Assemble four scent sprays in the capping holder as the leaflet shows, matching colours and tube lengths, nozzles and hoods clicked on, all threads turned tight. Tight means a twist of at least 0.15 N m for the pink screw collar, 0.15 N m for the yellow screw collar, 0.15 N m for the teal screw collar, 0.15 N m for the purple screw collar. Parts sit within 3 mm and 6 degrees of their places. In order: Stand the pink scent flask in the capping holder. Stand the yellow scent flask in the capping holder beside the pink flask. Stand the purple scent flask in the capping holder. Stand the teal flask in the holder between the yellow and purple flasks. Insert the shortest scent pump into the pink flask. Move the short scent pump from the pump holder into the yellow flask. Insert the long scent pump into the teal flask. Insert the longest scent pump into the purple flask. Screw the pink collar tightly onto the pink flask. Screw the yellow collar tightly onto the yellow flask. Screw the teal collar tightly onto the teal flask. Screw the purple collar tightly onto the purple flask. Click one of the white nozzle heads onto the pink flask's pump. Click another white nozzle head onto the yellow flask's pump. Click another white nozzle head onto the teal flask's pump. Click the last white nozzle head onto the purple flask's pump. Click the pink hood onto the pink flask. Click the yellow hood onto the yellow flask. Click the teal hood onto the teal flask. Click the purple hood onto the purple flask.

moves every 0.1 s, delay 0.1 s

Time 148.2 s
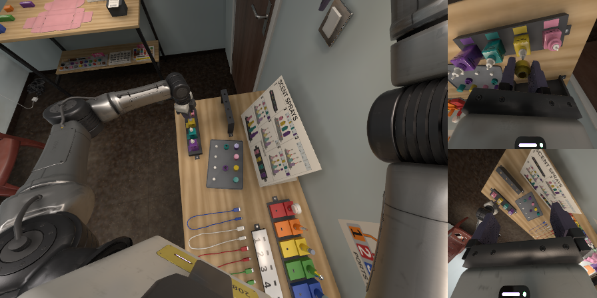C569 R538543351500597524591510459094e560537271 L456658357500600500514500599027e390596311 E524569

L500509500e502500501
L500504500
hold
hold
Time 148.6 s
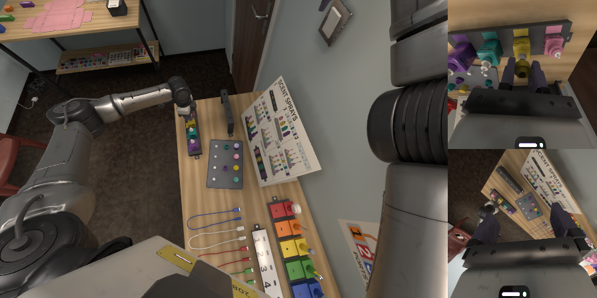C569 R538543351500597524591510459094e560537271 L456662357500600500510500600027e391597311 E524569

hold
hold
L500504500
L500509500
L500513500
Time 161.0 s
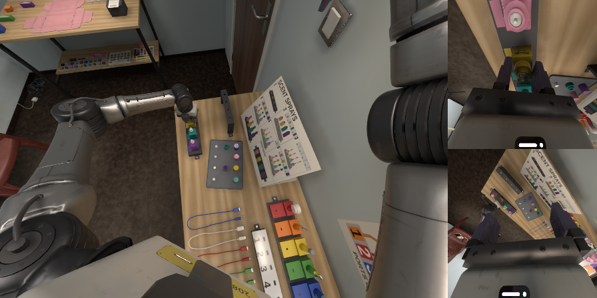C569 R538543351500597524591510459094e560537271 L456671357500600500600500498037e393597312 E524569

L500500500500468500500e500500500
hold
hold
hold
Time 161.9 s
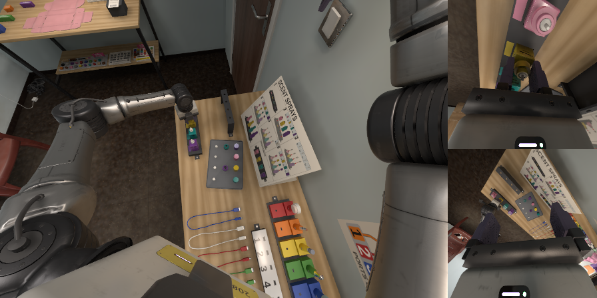C569 R538543351500597524591510459094e560537271 L456670357500600501594500535027e393598311 E524569

hold
L500500500500504500500
L500500500500522500500
L500500500500543500500
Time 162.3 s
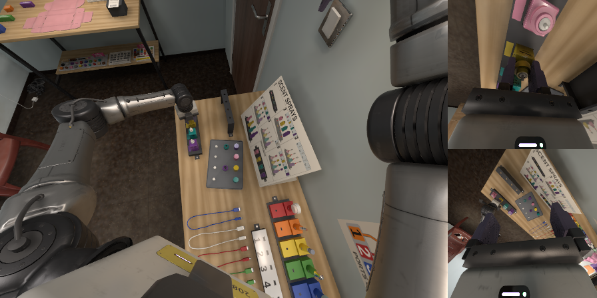C569 R538543351500597524591510459094e560537271 L456670357500600501595500531027e393598311 E524569

L500500500500554500500
L500500500500556500500
L500500500500556501500e501494503
L500500500500556501500
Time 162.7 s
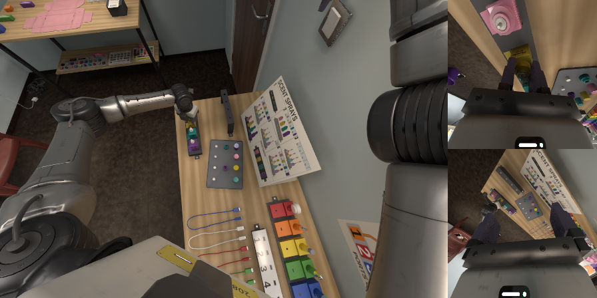C569 R538543351500597524591510459094e560537271 L456671357501600501590500457027e393597312 E524569

L500500500500556501500
L499500500500556500500
L499500500500556500500e501493503
L499500500500556501500
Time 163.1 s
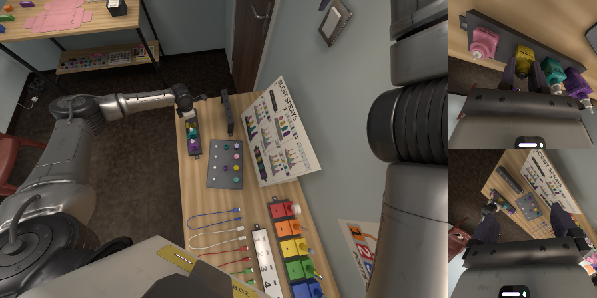C569 R538543351500597524591510459094e560537271 L456670357501600500532500405027e393595313 E524569

L499500500500556501500
L500501500500556501500
L500500500500557500500
L500500500501557500500e501495502
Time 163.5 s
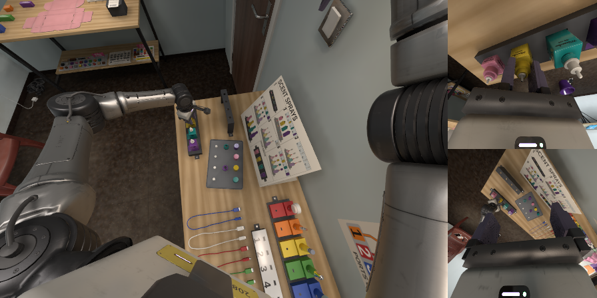C569 R538543351500597524591510459094e560537271 L456670357500600500463500407027e394593314 E524569

L500500500501556500500
L500500501500554500500
L500500501500548500500
L500500501501540500500
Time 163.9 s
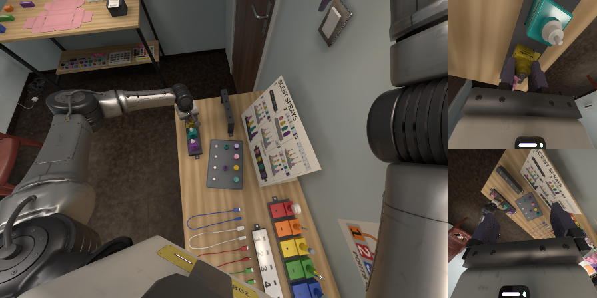C569 R538543351500597524591510459094e560537271 L456671356500600500408500461027e394592314 E524569

L500500501501536500500e501495502
L500500500500536500500
L500500500500536500500
L500500500500533500500
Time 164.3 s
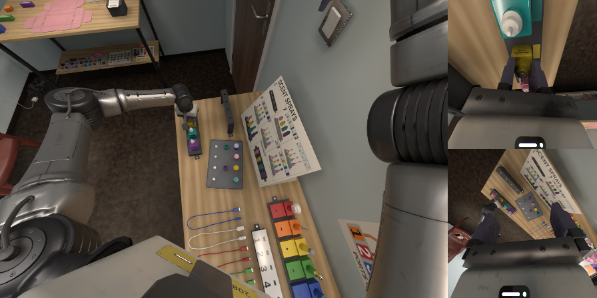C569 R538543351500597524591510459094e560537271 L456671357500600500402500521028e395590315 E524569

L500500500500522500500
hold
hold
hold
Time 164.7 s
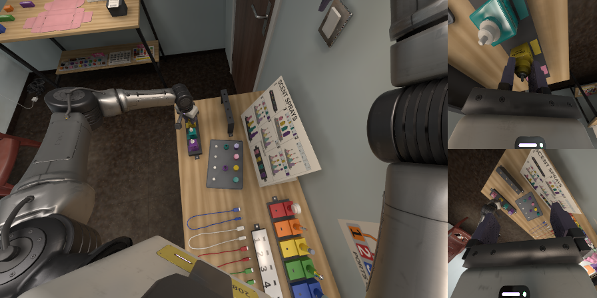C569 R538543351500597524591510459094e560537271 L456671357500600501410500544027e395590315 E524569

L500500500500500500510
hold
hold
hold
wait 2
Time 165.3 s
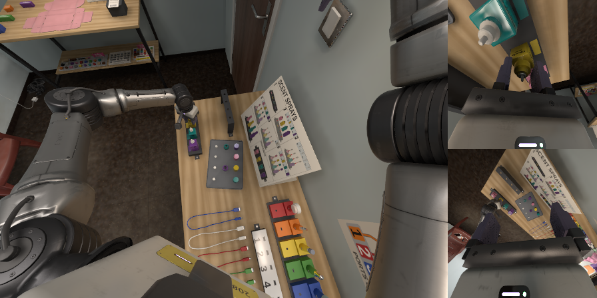C569 R538543351500597524591510459094e560537271 L456671357500600501410500544037e395590315 E524569

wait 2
L500492500
L500482500500498500505
L500468500500487500500
L501461499500474500500
L507465495500461500500e495485501
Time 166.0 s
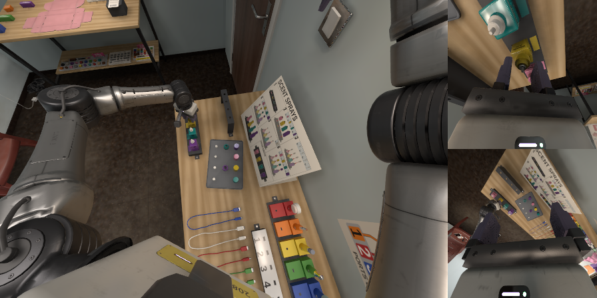C569 R538543351500597524591510459094e560537271 L456664357500600501408500538037e393587315 E524569

L516478489499454500500
L529493481499454500500
L538506474500456500500
L542514471500459500500
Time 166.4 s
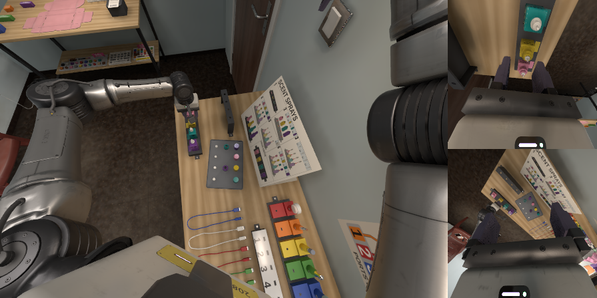C569 R538543351500597524591510459094e560537271 L462654352500600500402500479042e393584316 E524569

L541518471500460500500
L541519471500460500500e530517507
L542520471500460500500e533517506
L542520472500463500500
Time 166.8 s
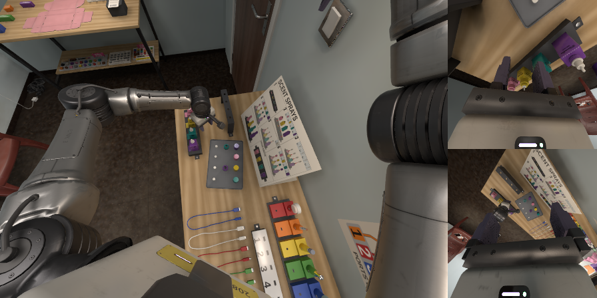C569 R538543351500597524591510459094e560537271 L477659342500600500425500434042e404591318 E524569

L540520472499466500500
L538521474500467499500
L534521477500465499500
L523522484500464500500
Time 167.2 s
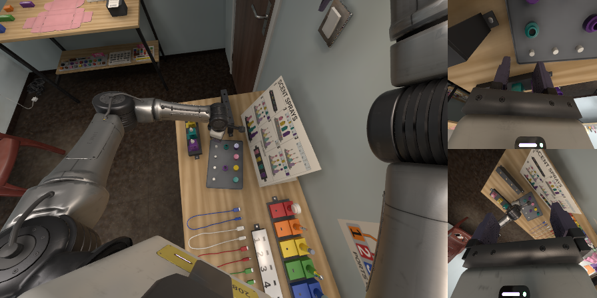C569 R538543351500597524591510459094e560537271 L494668330499600500467499406042e418600319 E524569

L512521491500467500500
L504518497500479500500
L501514499500492500500
L500508501
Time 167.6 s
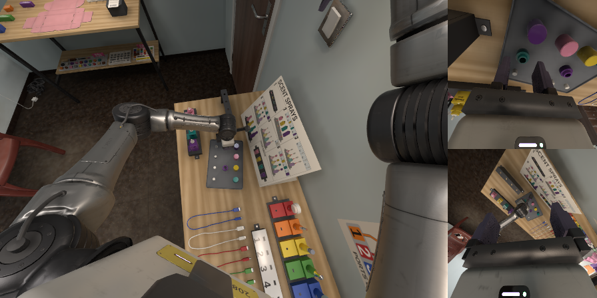C569 R538543351500597524591510459094e560537271 L503677324500600500516500401042e425609316 E524569

hold
L500501500
hold
hold
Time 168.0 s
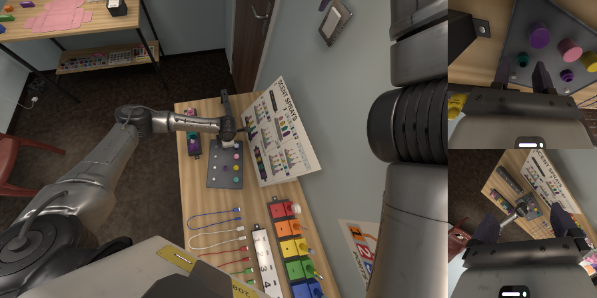C569 R538543351500597524591510459094e560537271 L503679324500600500517500401042e425610316 E524569

hold
L499507500
L499515499
L500518499
L500514499
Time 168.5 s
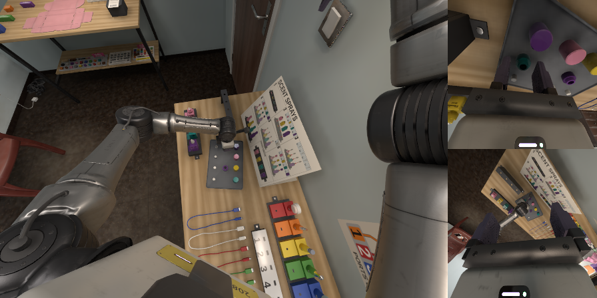C569 R538543351500597524591510459094e560537271 L502683324500600500517500401042e425611315 E524569

L500508500
hold
hold
L500500500500499500460
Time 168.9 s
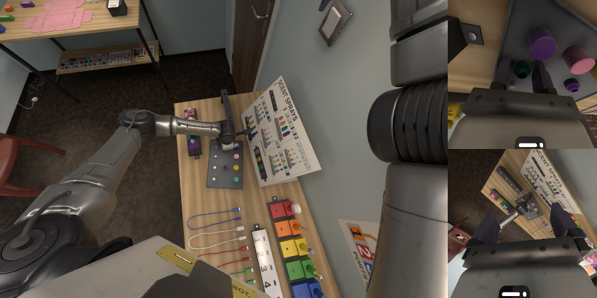C569 R538543351500597524591510459094e560537271 L502686324500600500517500401042e426613314 E524569

L500500500500499500460
L500500500500500500460
hold
hold
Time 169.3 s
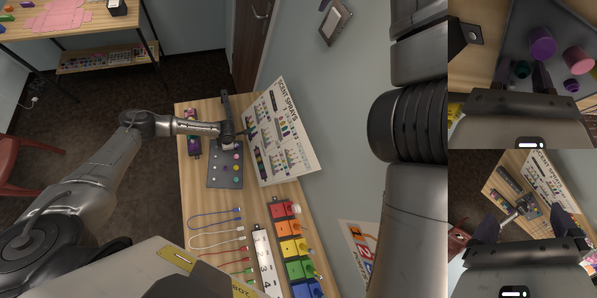C569 R538543351500597524591510459094e560537271 L502686324500600500517500402040e426613314 E524569

L500500500500500500465
hold
hold
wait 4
L500491500500496500500e497494503
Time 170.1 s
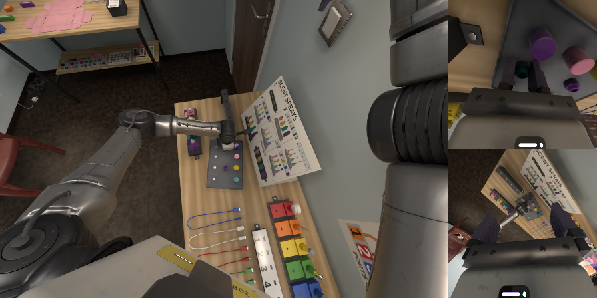C569 R538543351500597524591510459094e560537271 L502686324500600500517500402027e426613314 E524569

L499482501500490500500e495491505
L496479503500475500500e491493503
L491481503500459500500
L481479506500449500500
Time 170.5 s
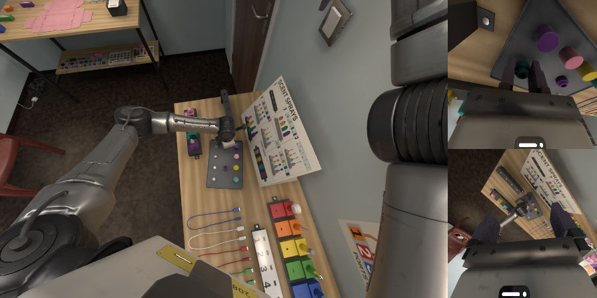C569 R538543351500597524591510459094e560537271 L501680325500600500541500409027e424611315 E524569

L469475510500446500500
L460472514500447500500
L458472515500449500500e459488495
L460474514500448500500e462487494
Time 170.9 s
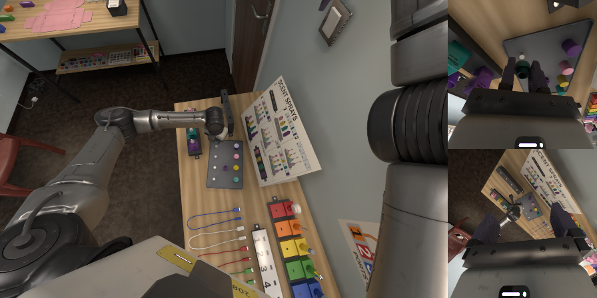C569 R538543351500597524591510459094e560537271 L488669329500600500593500462027e412609313 E524569

L461475513500446500500e465488492
L459475513499447500500e465488490
L457474515499449500500e465486489
L460477514500448501500e468487489
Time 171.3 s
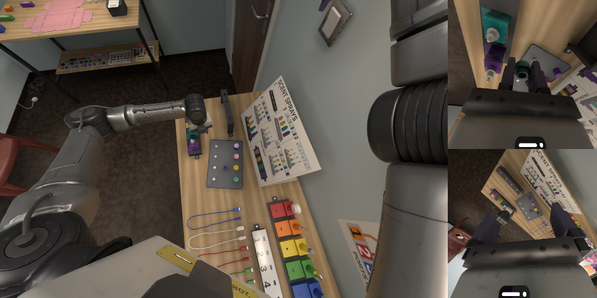C569 R538543351500597524591510459094e560537271 L472658335501600500593499536027e396604310 E524569

L466483512500446501500e475490490
L479495507500447500500
L489506504500452500500
L497514501500469500500
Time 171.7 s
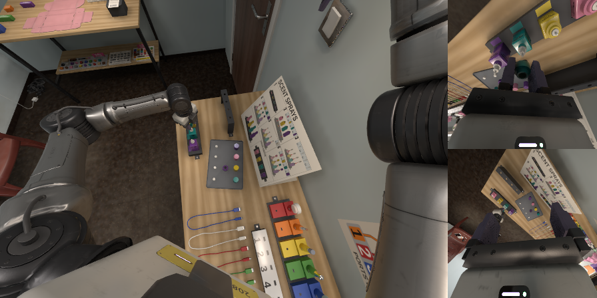C569 R538543351500597524591510459094e560537271 L460653339500600500544500590027e385600306 E524569

L499515500500487500500
L500510500
hold
hold
